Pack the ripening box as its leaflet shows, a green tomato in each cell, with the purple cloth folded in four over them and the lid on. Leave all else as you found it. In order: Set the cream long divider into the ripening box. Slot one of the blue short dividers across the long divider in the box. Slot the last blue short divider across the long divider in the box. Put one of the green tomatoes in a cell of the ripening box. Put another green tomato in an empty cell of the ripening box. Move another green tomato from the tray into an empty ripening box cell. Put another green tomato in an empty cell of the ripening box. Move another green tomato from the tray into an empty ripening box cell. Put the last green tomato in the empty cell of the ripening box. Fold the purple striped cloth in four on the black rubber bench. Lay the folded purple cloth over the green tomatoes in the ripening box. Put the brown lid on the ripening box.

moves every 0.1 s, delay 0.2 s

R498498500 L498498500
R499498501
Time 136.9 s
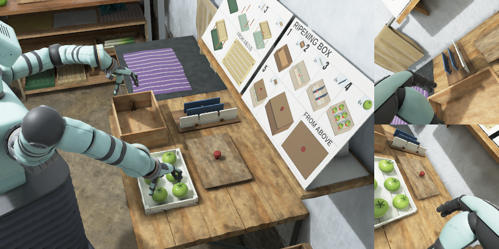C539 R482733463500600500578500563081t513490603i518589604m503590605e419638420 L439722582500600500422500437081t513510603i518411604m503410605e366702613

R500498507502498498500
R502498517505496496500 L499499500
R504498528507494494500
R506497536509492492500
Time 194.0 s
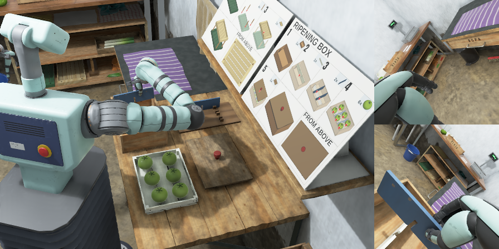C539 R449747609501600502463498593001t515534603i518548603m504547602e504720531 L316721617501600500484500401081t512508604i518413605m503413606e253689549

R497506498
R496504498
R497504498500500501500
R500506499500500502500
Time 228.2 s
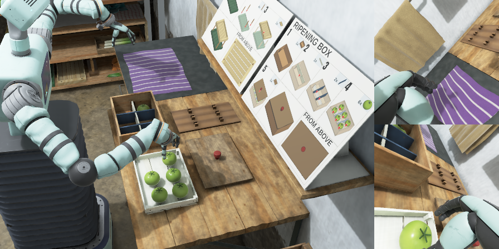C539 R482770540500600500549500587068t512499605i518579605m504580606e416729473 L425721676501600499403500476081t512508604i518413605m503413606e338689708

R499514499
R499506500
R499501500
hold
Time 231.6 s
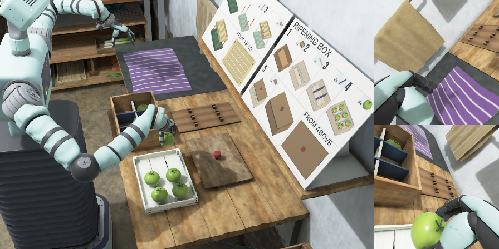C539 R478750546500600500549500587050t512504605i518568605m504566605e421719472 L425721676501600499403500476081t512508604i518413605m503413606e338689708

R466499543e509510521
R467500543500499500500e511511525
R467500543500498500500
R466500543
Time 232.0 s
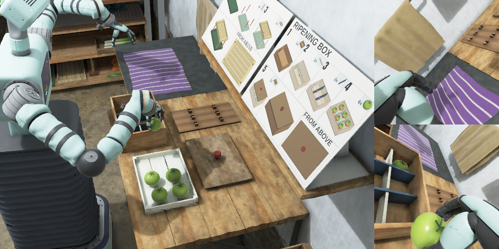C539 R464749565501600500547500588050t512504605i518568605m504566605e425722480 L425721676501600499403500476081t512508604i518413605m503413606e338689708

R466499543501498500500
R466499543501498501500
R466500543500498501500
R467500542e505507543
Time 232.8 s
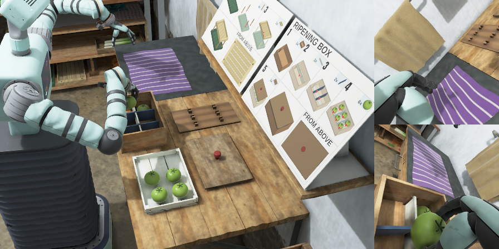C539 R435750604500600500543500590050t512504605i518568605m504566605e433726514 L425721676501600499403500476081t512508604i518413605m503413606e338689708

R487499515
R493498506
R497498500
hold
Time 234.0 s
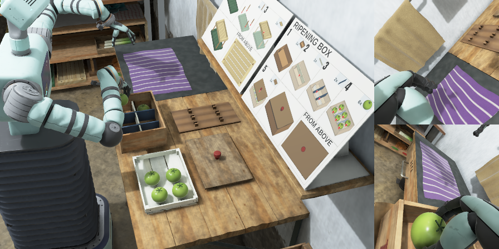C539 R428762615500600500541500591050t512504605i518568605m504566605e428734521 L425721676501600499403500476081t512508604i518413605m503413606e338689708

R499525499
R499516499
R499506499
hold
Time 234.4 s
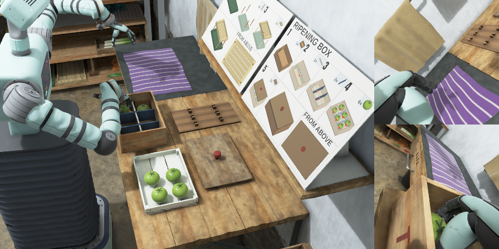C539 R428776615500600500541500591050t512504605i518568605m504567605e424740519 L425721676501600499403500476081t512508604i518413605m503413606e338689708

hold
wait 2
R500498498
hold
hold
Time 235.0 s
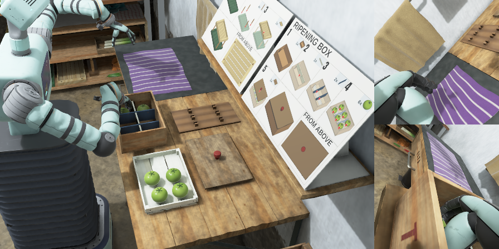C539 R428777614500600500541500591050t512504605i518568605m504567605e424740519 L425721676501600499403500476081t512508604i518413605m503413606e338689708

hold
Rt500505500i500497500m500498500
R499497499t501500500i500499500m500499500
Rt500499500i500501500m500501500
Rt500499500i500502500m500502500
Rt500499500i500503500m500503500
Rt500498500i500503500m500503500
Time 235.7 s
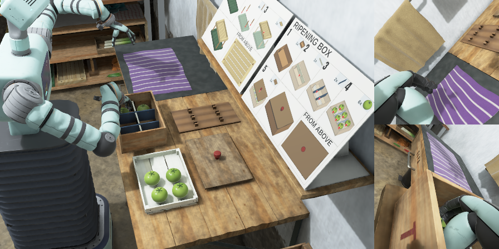C539 R428776614500600500541500591054t513502605i518569605m504567606e424740519 L425721676501600499403500476081t512508604i518413605m503413606e338689708

Rt500497500m500503500
Rt500498500
R499491499t500501500
R499480499t500503500
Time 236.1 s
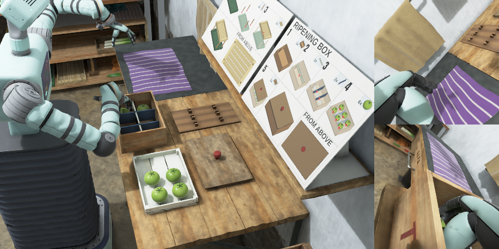C539 R428776614500600500541500591060t513499605i518572605m504571606e424740519 L425721676501600499403500476081t512508604i518413605m503413606e338689708

R499466499t500504500i500503500m500504500
R500454499
R502451494
R504452486
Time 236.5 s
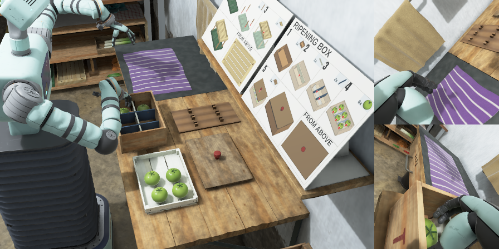C539 R428766614500600500541500591059t513502605i518574605m504573606e428734521 L425721676501600499403500476081t512508604i518413605m503413606e338689708

R509466473
R514485459500501500500
R518497451e496502453
R519501450500502500500
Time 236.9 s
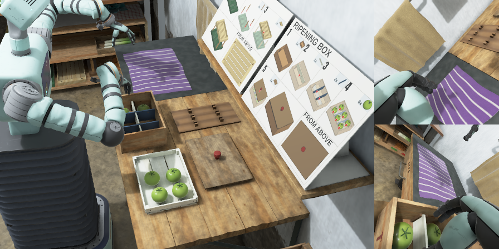C539 R431749606500600500541500591059t513503605i518575605m504575606e433726511 L425721676501600499403500476081t512508604i518413605m503413606e338689708

R519503450
R519503450499501500500
R518503450499501500500
R518503450500502500500e479496455
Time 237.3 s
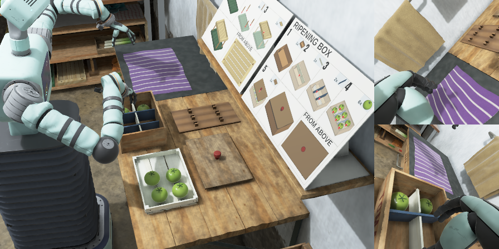C539 R439750584500600501543499590059t513503605i518575605m504575606e428726489 L425721676501600499403500476081t512508604i518413605m503413606e338689708

R519503450e476495458
R519502450499501500500e476491462
R519502450499501500500
R519503450499502500500
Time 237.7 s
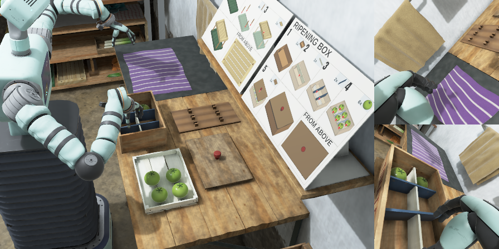C539 R448751562500600501545499589059t513503605i518575605m504575606e417723470 L425721676501600499403500476081t512508604i518413605m503413606e338689708

R518502451
R518502451500501500500
R518504451500501500500
R518506451499502500500e481494484
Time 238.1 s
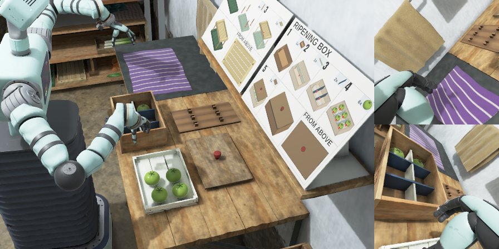C539 R456753541500600500547500588059t513503605i518575605m504575606e406716456 L425721676501600499403500476081t512508604i518413605m503413606e338689708

R517511456
R514517463
R510517473
R505514483
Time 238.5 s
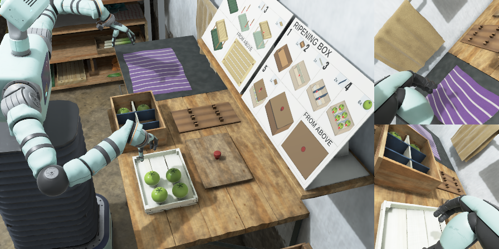C539 R464757520500600500548500588059t513503605i518575605m504575606e399715451 L425721676501600499403500476081t512508604i518413605m503413606e338689708

R502508492
R500502497
hold
hold
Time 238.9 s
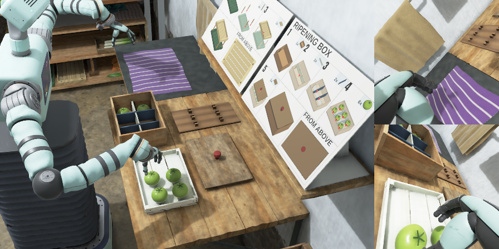C539 R467763514500600500548500588059t513503605i518575605m504575606e398717451 L425721676501600499403500476081t512508604i518413605m503413606e338689708

hold
hold
R499499500
R499499501
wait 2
R499500500
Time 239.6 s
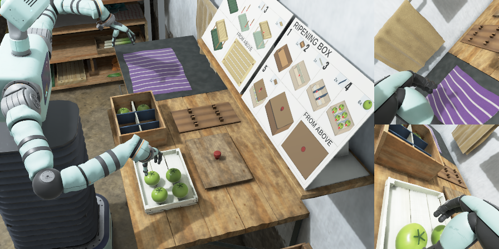C539 R467763514500600500548500588059t513503605i518575605m504575606e398717451 L425721676501600499403500476081t512508604i518413605m503413606e338689708

R499508500t500495500i500505500m500505500
R500517499
R500523499t500496500
R500525499501501499500
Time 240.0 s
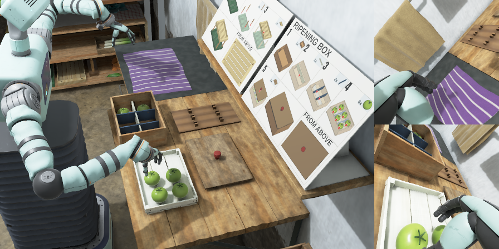C539 R467766514500600500548500587064t513501605i518578605m504577606e397720452 L425721676501600499403500476081t512508604i518413605m503413606e338689708

R500521499
R499514499
R499506500
hold
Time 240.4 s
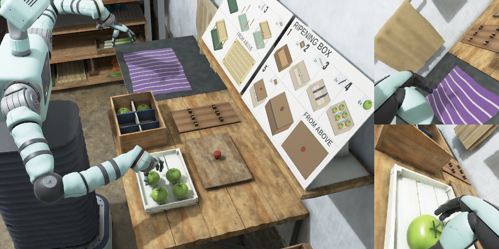C539 R467776514500600501549499587069t513498605i518580605m504580606e396725453 L425721676501600499403500476081t512508604i518413605m503413606e338689708

hold
Rt500503500i500496500m500498500
Rt500505500i500494500m500496500
Rm500496500
Rt500505500i500494500m500495500
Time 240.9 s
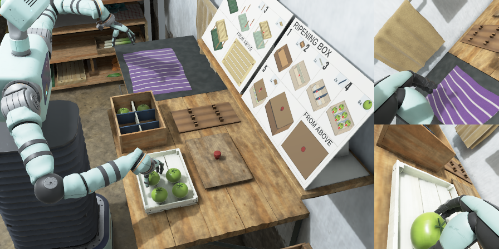C539 R467777514501600501549499587064t513501605i518577605m504578606e396725454 L425721676501600499403500476081t512508604i518413605m503413606e338689708

Rt500505500i500494500m500495500
Rt500505500i500494500m500495500
R499499500t500499500i500499500m500495500
Rt500499500m500495500
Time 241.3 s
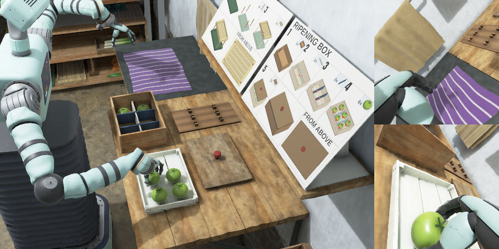C539 R467777514501600501549499587055t513504604i518571605m504572606e396725454 L425721676501600499403500476081t512508604i518413605m503413606e338689708

Rm500495500
Rm500497500
Rt500505500i499497500m500499499
Rt500510500i499494500m500498499
Rt501513500i499493500m500497499
Ri500493500
Rt501512500i500492500m500495500
Rm500495499
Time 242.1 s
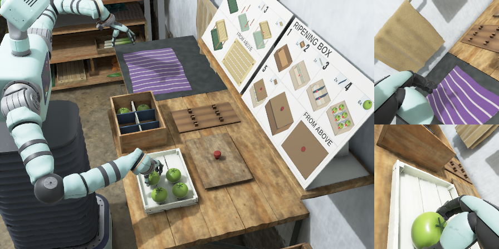C539 R467777514501600501549499587051t513506605i518569605m504568605e396726454 L425721676501600499403500476081t512508604i518413605m503413606e338689708

hold
R499496500
R499487500
R499475500
R499462499
R499452501
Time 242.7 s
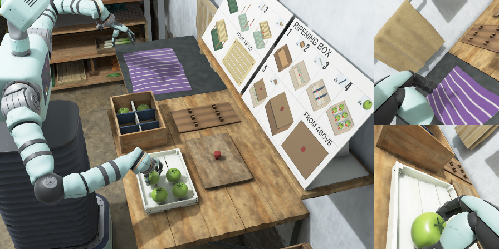C539 R467774514501600501549499587050t513505605i518569606m504567605e396722452 L425721676501600499403500476081t512508604i518413605m503413606e338689708

R498450509
R497455519500499501500
R495469532t499512499
R493484544500499500500
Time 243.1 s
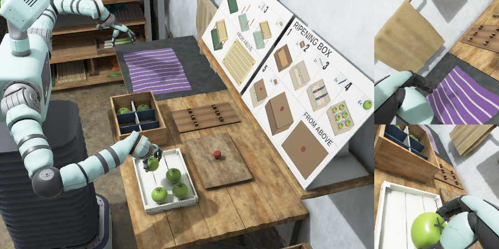C539 R467754516501600500549499587050t513505605i518569606m503567605e400711451 L425721676501600499403500476081t512508604i518413605m503413606e338689708

R492494550500498500500e525514522
R492499551
R492500551501498500500
R492500551
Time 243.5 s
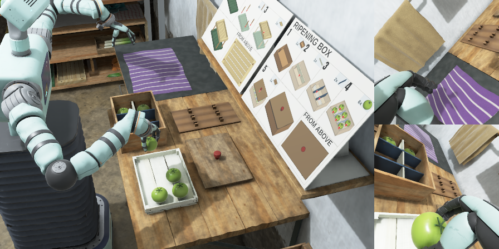C539 R464749536500600500547500588050t511506604i518569606m503567605e411715460 L425721676501600499403500476081t512508604i518413605m503413606e338689708

R492500551500499500500t501511500i500493499m500496500
R492499551500498500500
R492500551
R492500550501499500500e519511542
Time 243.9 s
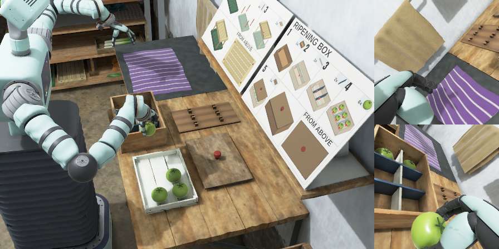C539 R461750559500600499545501589050t511506604i518569605m503568605e423719475 L425721676501600499403500476081t512508604i518413605m503413606e338689708

R492499550501498499500
R492500549
R492500545500499500500
R493499539500499500500
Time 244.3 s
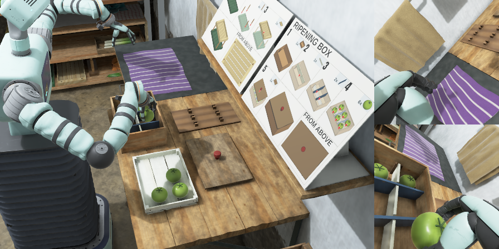C539 R458750582500600499543501590050t512506605i518569605m503567606e431722493 L425721676501600499403500476081t512508604i518413605m503413606e338689708

R495499528501499500500
R497499517
R498499507t502511499
R499498501
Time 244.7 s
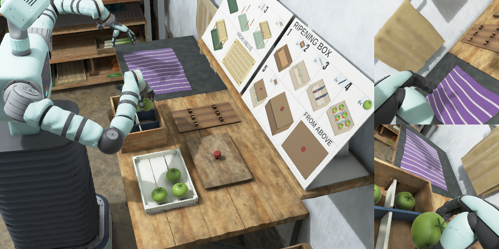C539 R456751597499600499541501591050t512506605i518569605m503567606e434722506 L425721676501600499403500476081t512508604i518413605m503413606e338689708

hold
hold
hold
hold
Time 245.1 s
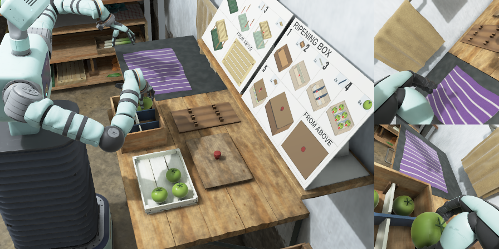C539 R456751599499600500541500591050t513506604i518569605m503567606e434722506 L425721676501600499403500476081t512508604i518413605m503413606e338689708

hold
R499498498
hold
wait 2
R499509498
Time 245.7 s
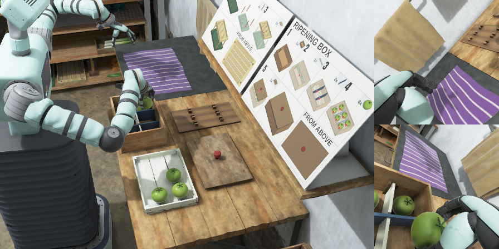C539 R456751598499600500541500591050t513506604i518569605m503567606e434722506 L425721676501600499403500476081t512508604i518413605m503413606e338689708

R499522498500499499500
R499532498
R500537499
R499537499
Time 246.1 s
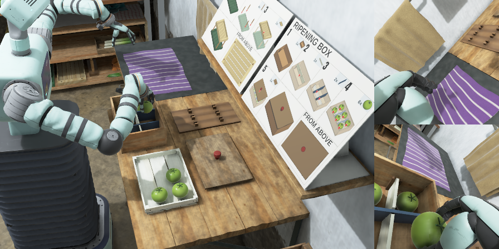C539 R456760598500600500541500591050t513506604i518569605m503567606e431728506 L425721676501600499403500476081t512508604i518413605m503413606e338689708

R499533499
R499524498
R499515499
R499507499
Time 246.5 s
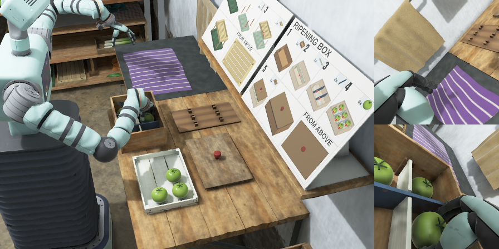C539 R456775598500600500541500591050t513506604i518569605m503567606e427735506 L425721676501600499403500476081t512508604i518413605m503413606e338689708

Rt500511500
hold
hold
hold
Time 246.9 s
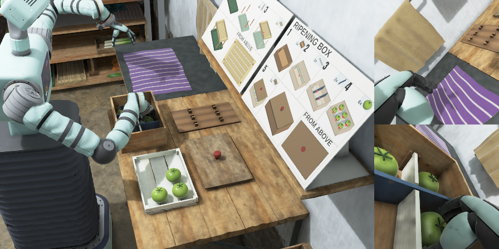C539 R456777598500600500541500591050t513506604i518569605m503567606e426736506 L425721676501600499403500476081t512508604i518413605m503413606e338689708

Rt500508500i500495500m500498500
R499497499t500503500i500498500m500499500
Rt500499500i500501500m500501500
Rt500499500i500501500m500501500
Rt500498500i500502500m500502500
Rt500498500i500502500m500503500
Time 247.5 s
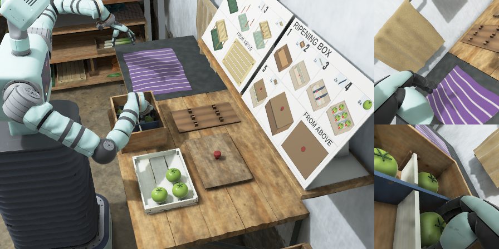C539 R456777598500600500541500591053t512504604i518570605m503568606e426736506 L425721676501600499403500476081t512508604i518413605m503413606e338689708

Rt500496500i500505500m500506500
Rm500507499
R500495499t500499500m500507499
R500485499t500502500
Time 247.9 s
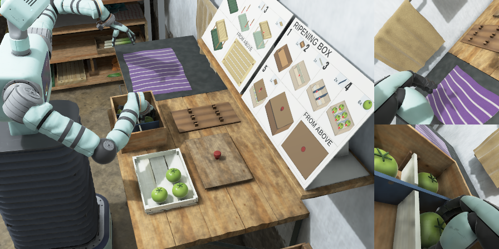C539 R456777598500600500541500591059t512501604i518574605m504572606e426736506 L425721676501600499403500476081t512508604i518413605m503413606e338689708

R500472500t500503500m499505499e506491501
R500459500
R501450497m499502500
R503450489500501500500m500499500
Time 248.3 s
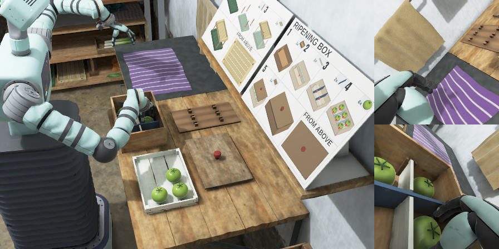C539 R456769598500600500541500591062t512502604i518576605m504577605e429732506 L425721676501600499403500476081t512508604i518413605m503413606e338689708

R506457479m500497501
R512476464500501500500
R517493453500502500500
R518501449m500499500
